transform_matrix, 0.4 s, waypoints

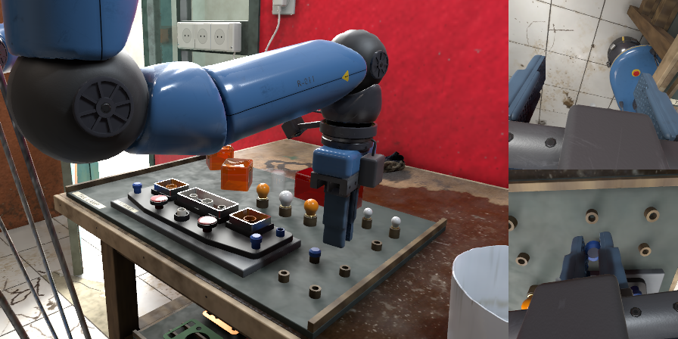R 365 -282 68, 0 0 -100, -100 -7 0, 15. L 406 444 145, 0 0 -100, 0 -100 0, 94. Base. Camera -122 -510 320, 76 58 -30, 61 -79 3
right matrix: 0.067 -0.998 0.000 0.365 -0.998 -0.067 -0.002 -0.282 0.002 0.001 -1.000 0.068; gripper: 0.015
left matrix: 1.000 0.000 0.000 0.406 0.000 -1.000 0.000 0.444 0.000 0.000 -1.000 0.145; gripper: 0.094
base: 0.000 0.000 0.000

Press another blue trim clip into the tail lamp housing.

right matrix: -0.061 -0.998 0.003 0.368 -0.998 0.061 0.000 -0.204 0.000 -0.003 -1.000 0.075; gripper: 0.000
left matrix: 1.000 0.000 0.000 0.405 0.000 -1.000 0.000 0.444 0.000 0.000 -1.000 0.145
